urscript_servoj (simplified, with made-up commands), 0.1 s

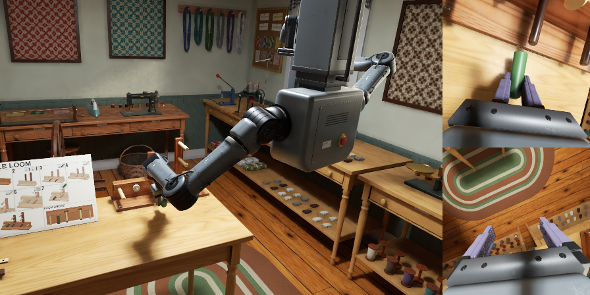R joints 7 123 -5 111 -70 32 -131, 383 -508 430, 14 5 -99, 91 -41 10, 94. L joints 16 47 -21 92 -61 -32 -95, 521 339 70, 40 -19 -90, -10 -98 17, 26. Torso joints 738. Base. Camera -722 1050 836, 72 -61 -33, -63 -78 6
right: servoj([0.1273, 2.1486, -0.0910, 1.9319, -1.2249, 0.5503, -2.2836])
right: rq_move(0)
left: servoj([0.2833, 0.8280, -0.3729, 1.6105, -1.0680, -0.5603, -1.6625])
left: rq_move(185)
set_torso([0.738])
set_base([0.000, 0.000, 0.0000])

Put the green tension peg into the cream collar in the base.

left: servoj([0.4309, 0.8092, -0.4012, 1.3738, -1.1027, -0.4393, -1.8203])
left: rq_move(255)
set_base([0.000, 0.000, 0.0001])
